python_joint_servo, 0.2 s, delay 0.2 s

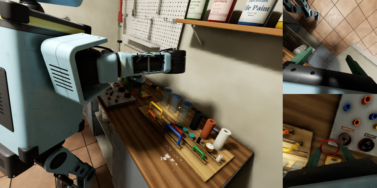R joints 107 46 -112 107 -92 72 -116, 441 -235 89, 0 0 -100, 6 100 0, 60. L joints -12 69 42 134 87 -115 32, 254 448 200, 0 -1 -100, 0 100 -1, 110. Torso joints 500. Base. Camera -287 -562 538, 81 31 -50, 42 -90 12
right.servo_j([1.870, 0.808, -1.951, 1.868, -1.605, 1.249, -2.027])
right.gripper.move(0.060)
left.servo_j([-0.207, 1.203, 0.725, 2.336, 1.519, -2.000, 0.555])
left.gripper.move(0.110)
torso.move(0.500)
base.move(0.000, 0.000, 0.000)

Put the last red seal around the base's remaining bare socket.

right.servo_j([1.839, 0.651, -1.946, 1.819, -1.612, 1.223, -1.914])
right.gripper.move(0.047)
left.servo_j([-0.206, 1.203, 0.727, 2.337, 1.521, -2.001, 0.556])
